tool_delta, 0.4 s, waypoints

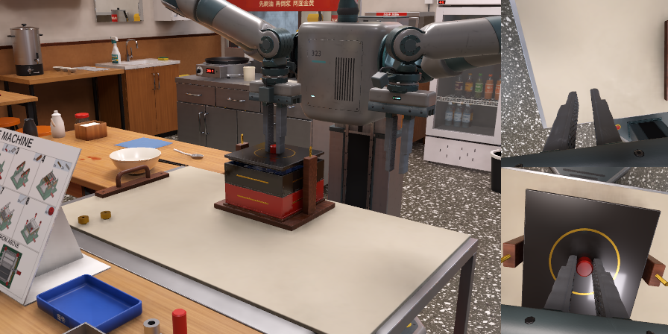R 59 343 1318, 0 100 0, 77 0 -63, 23. L 313 333 1108, 0 100 0, -77 0 63, 19. Base. Camera 517, 0 29 96, 100 1 0

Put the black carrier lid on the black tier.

R500500506500500500477 L500500500 B500500500
